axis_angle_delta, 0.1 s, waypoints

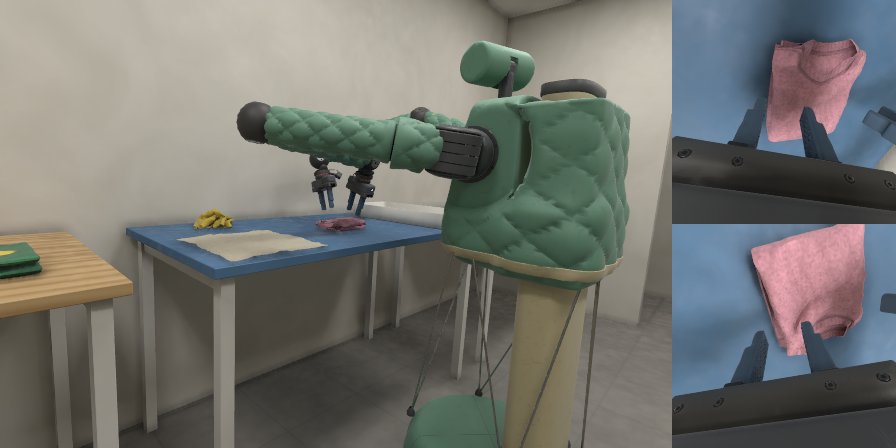R 752 56 886, -30 0 -95, -95 0 30, 39. L 597 56 887, 31 0 -95, 95 0 31, 40. Base. Camera -431 1152 1040, 71 -69 -14, -69 -72 4

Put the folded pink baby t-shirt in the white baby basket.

right position: -0.2 0.0 -0.7
left position: 0.2 0.0 -0.8
base: 0.0 0.0 0.0
